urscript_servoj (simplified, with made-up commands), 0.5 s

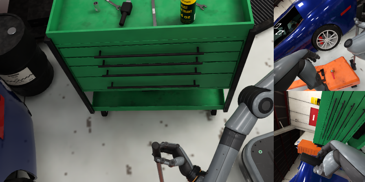R joints 90 2 -121 40 -146 103 54, 712 -107 873, 89 -28 37, -22 -96 -20, 20, tips 16 24 124, 25 61 125, 6 61 124, -14 58 121. L joints 30 53 -13 127 45 -98 44, 556 243 921, 0 0 -100, -100 0 0, 96, tips 17 13 122, 29 -106 123, 6 -107 125, -18 -107 121. Torso joints 505. Camera 754 203 1907, -4 -49 -87, -95 28 -12
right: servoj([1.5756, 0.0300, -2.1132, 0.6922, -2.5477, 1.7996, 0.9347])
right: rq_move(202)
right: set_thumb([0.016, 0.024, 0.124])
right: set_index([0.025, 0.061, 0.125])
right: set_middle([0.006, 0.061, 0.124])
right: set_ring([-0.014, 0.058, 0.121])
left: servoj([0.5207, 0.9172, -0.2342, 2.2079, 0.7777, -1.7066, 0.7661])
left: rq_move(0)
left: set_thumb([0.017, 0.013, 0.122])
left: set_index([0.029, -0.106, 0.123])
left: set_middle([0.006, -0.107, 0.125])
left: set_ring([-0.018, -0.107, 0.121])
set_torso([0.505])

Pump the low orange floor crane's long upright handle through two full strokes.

right: servoj([1.5856, 0.3368, -2.1297, 1.0536, -2.4860, 1.7692, 1.2337])
right: rq_move(241)
right: set_thumb([0.021, 0.058, 0.111])
right: set_index([0.024, 0.045, 0.119])
right: set_middle([0.006, 0.056, 0.122])
right: set_ring([-0.014, 0.056, 0.120])
left: servoj([0.5332, 0.9128, -0.2465, 2.2053, 0.7748, -1.7098, 0.7695])
